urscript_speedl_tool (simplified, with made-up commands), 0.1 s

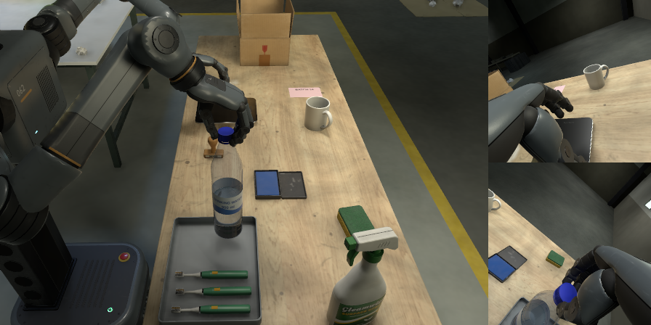R -38 434 612, -1 100 1, 100 1 7, 24, tips 16 26 124, 25 68 125, 6 65 124, -14 60 121. L -101 599 1089, 29 95 -14, -84 18 -51, 78, tips 16 1 124, 28 -93 125, 6 -94 125, -17 -93 121. Camera 1581, 0 64 77, 100 0 0

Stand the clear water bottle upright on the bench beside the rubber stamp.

right: speedl(in_tool([0.165, -0.022, -0.003, 0.01, -0.01, -0.34]), a=5)
right: rq_move(232)
right: set_thumb([0.000, 0.000, 0.000])
right: set_index([0.000, 0.000, 0.000])
right: set_middle([0.000, 0.000, 0.000])
right: set_ring([0.000, 0.000, 0.000])
left: speedl(in_tool([0.000, 0.000, 0.000, 0.00, 0.00, 0.00]), a=5)
left: rq_move(48)
left: set_thumb([0.000, 0.000, 0.000])
left: set_index([0.000, 0.000, 0.000])
left: set_middle([0.000, 0.000, 0.000])
left: set_ring([0.000, 0.000, 0.000])
